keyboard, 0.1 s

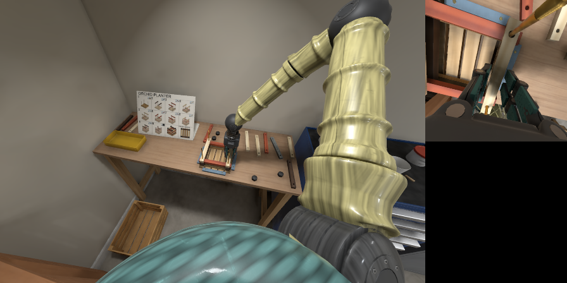R 103 700 578, 0 100 0, 97 0 -22, 31. Base. Head -27 46. Camera 782, 0 72 69, 100 0 0

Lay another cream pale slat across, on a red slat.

> r3
